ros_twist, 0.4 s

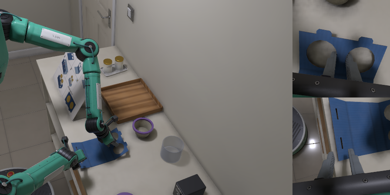R 501 -21 61, 4 54 -84, 76 53 38, 30. L 640 161 29, 44 30 -85, 56 -83 0, 21. Base. Camera 844 -870 1318, -5 74 -67, 98 16 10

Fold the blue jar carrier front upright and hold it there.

right_twist: {linear: {x: 0.027, y: 0.015, z: -0.061}, angular: {x: -0.05, y: 0.05, z: 0.00}}
right_gripper: {position: 0.030}
left_twist: {linear: {x: 0.000, y: 0.000, z: 0.000}, angular: {x: 0.00, y: 0.00, z: 0.00}}
left_gripper: {position: 0.000}
cmd_vel: {linear: {x: 0.000, y: 0.000}, angular: {z: 0.000}}
